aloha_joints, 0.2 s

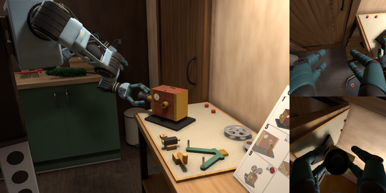R joints 52 -12 -108 54 5 -115 104, 490 -56 91, 64 -73 -26, 47 11 88, 64, tips 19 -40 131, 19 40 131, -19 25 132, -19 -26 132. L joints 11 42 -12 121 44 -75 97, 521 222 208, 58 -28 -76, -42 -91 1, 57, tips 19 37 131, 19 -37 131, -19 -37 131, -19 37 131. Torso joints 825. Base. Camera -81 -1028 456, 48 82 -31, 85 -52 -5
[0.200, 0.726, -0.212, 2.116, 0.773, -1.314, 1.685, 0.51, 0.019, 0.037, 0.131, 0.019, -0.037, 0.131, -0.019, -0.037, 0.131, -0.019, 0.037, 0.131, 0.912, -0.212, -1.887, 0.946, 0.094, -1.999, 1.819, 0.57, 0.019, -0.040, 0.131, 0.019, 0.040, 0.131, -0.019, 0.025, 0.132, -0.019, -0.026, 0.132, 0.825, 0.000, 0.000, 0.000]

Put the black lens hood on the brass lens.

[0.199, 0.726, -0.212, 2.116, 0.773, -1.314, 1.685, 0.52, 0.019, 0.037, 0.131, 0.019, -0.037, 0.131, -0.019, -0.038, 0.131, -0.019, 0.037, 0.131, 0.911, -0.210, -1.889, 0.945, 0.092, -1.997, 1.819, 0.57, 0.019, -0.040, 0.131, 0.019, 0.040, 0.131, -0.019, 0.011, 0.128, -0.019, -0.012, 0.128, 0.825, 0.000, 0.000, 0.000]
